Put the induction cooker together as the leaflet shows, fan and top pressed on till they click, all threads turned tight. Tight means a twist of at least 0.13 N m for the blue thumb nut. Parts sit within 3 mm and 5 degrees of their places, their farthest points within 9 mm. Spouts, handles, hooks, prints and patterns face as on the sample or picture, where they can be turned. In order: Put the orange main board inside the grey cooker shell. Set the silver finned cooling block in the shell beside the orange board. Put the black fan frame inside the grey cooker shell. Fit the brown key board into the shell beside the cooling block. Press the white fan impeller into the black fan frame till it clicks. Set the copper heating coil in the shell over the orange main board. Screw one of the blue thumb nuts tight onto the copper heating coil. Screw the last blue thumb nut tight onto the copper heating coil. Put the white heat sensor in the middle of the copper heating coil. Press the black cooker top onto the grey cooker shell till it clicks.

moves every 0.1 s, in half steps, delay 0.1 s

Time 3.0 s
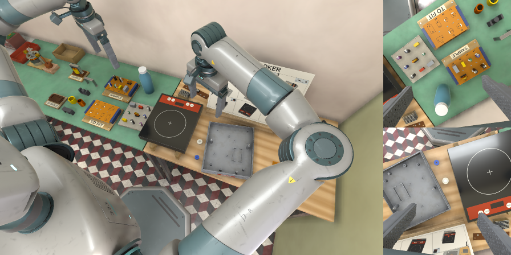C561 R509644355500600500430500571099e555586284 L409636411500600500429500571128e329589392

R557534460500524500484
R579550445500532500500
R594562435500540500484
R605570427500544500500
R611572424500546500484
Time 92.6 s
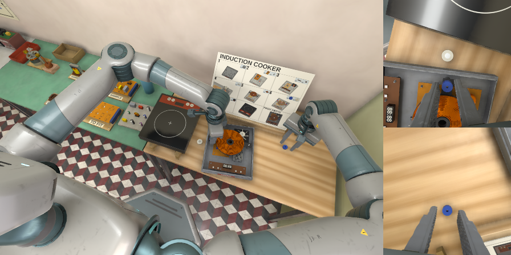C561 R599697337500600500430500572038e596615253 L516692344500600500482500598028e438607374

L498496498500354500500
L498498498500354500500e507490495
L498498498500356500500
L498498500500356500500
L498498498500354500500
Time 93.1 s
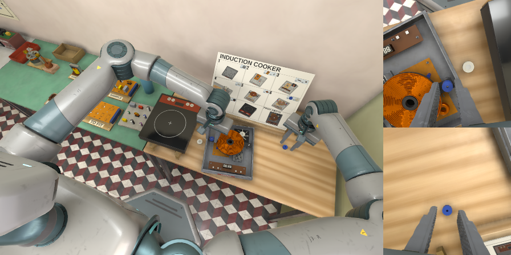C561 R599697337500600500430500572038e596616253 L517692344500600500408500539028e439605373

L498498498500354500500e505488495
L498498498500354500500
L498498498500362500500
L498498498500398500500
hold
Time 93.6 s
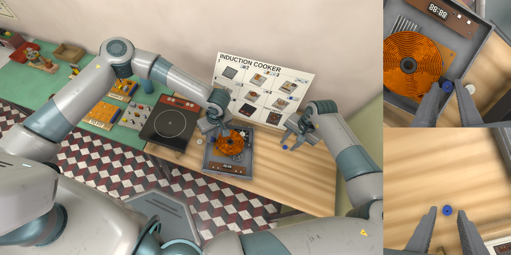C561 R599697337500600500430500572038e596616253 L516692344499600500415499447028e440602372

hold
L498498500502492498482
hold
L498498500
hold
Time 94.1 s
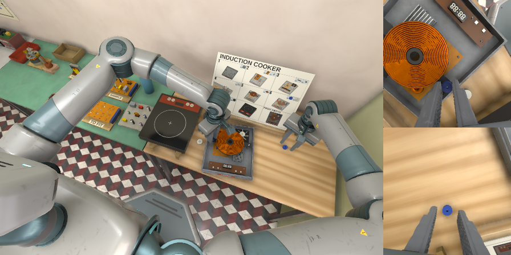C561 R599697337500600500430500572038e596616253 L516692344499600500426499433019e439602372

L498498500500508500500
L498498500500544500500
L498498500500586500500e502508500
L498498500500620500500
L498498500500638498500
L498498500500644498500e500516502
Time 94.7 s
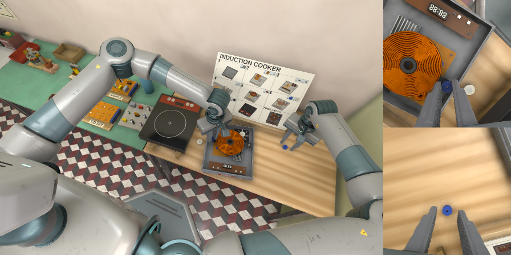C561 R599697337500600500430500572038e596615253 L516692344499600500408499462019e439603373

L498498500500646498500
L498498500500644500500
L500498500500644500500e502514500
L500498500500644500500
L500498500500646500500
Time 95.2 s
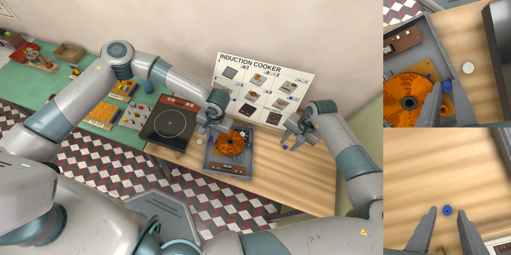C561 R599697337500600500430500572038e596615253 L516692344499600500416500555019e439605373

L500498500500646498500e502510500
L500498500500646498500
L500498500500646498500
L500498500500646498500
L500498498500646498500e502508500
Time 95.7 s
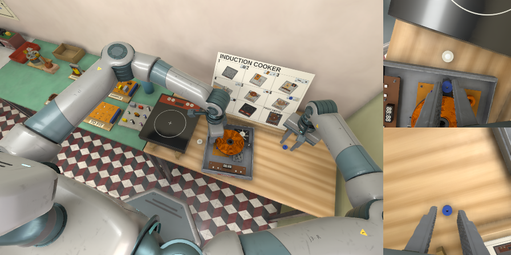C561 R599697337500600500430500572038e596616253 L516692344499600500499500600019e439607374

L500498498500646500500
L500498498498646500500
L500498498498646500500
L500498498498646500500e500510500
L500498498498646500500
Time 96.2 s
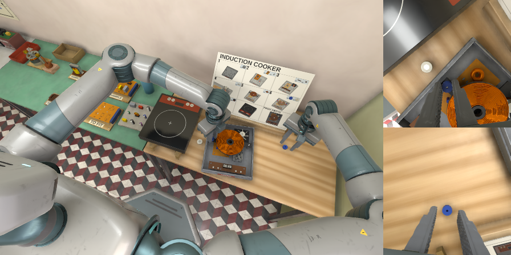C561 R599697337500600500430500572038e596616253 L516692344499600501583500556019e438609374

L500498498498646500500
L500498498498646500500e500510500
L500498498498646500500
L498498498498644500500
L498498498500644500500e500508500
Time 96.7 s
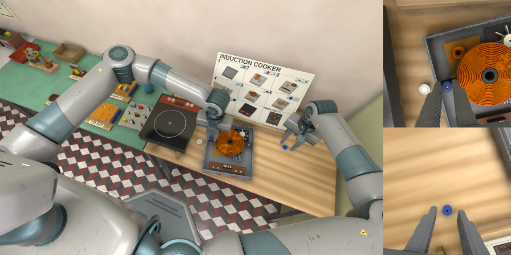C561 R599697337500600500430500572038e596615253 L516692344499600500593501462019e438610374

L498498498500646500500
Re499500508 L498498498500646500500e502502500
L498498498500638500500
L498496498500602500500
L498496498500560500500
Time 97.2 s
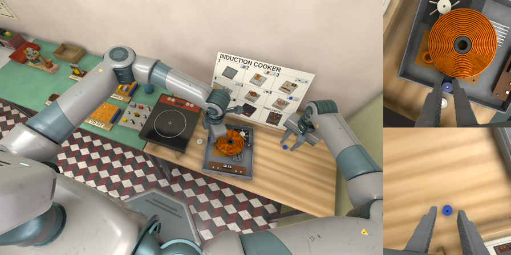C561 R599697337500600500430500572038e596615253 L517692344500600500521501402019e438611374

L498498498500498500500
hold
hold
hold
hold
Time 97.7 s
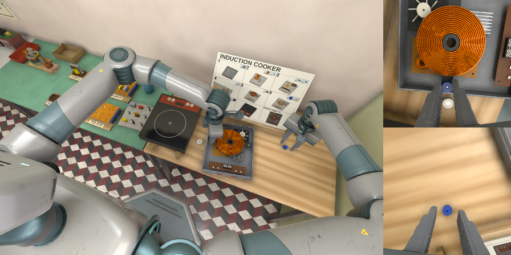C561 R599697337500600500430500572038e596615253 L517692344500600500506500400019e438611374

L498498498500520500500
L498498498500542500500
L498498498500544500500
hold
hold
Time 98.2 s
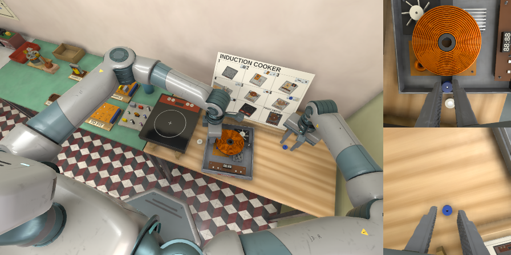C561 R599697337500600500430500572038e596615253 L517692344500600500492500400019e438612374

hold
hold
hold
L498498498500502500514
hold
hold
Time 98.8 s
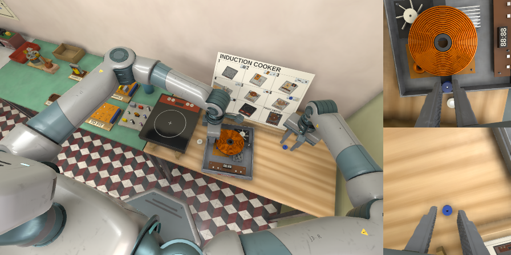C561 R599697337500600500430500572038e596615253 L517692344500600500487500401030e438612374

hold
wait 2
R498502500
R498508500
R498516500
R498522498
